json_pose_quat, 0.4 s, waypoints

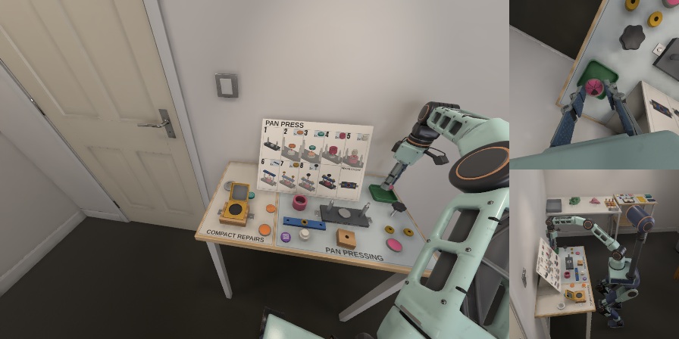R 654 -175 72, 0 0 -100, -82 58 0, 43. Base. Camera 0 164 551, 72 27 -64, 34 -94 0
{"arm": {"position": [0.654, -0.175, 0.072], "rotation": [0.000, 0.461, -0.887, -0.001], "gripper": 0.043}, "base": [0.000, 0.000, 0.000]}

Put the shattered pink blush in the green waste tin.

{"arm": {"position": [0.645, -0.172, 0.052], "rotation": [0.001, 0.457, -0.889, -0.001], "gripper": 0.039}}
